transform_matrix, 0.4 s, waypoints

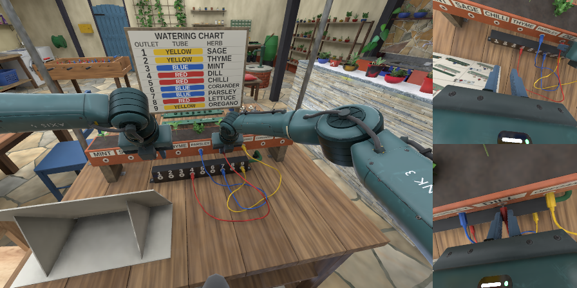R 684 -32 144, 48 8 -87, 17 -99 0, 13. L 495 169 274, 48 9 -87, 18 -98 0, 25. Base. Head 0 35. Camera 117 0 579, 82 0 -58, 0 -100 0
right matrix: 0.859 0.170 0.483 0.684 0.148 -0.985 0.084 -0.032 0.490 0.000 -0.872 0.144; gripper: 0.013
left matrix: 0.858 0.177 0.482 0.495 0.154 -0.984 0.086 0.169 0.490 0.000 -0.872 0.274; gripper: 0.025
base: 0.000 0.000 0.000
head: -0.002 0.618

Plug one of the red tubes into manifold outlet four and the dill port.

right matrix: 0.859 0.172 0.482 0.704 0.151 -0.985 0.082 -0.029 0.489 0.002 -0.873 0.144; gripper: 0.000
base: 0.000 0.000 -0.001
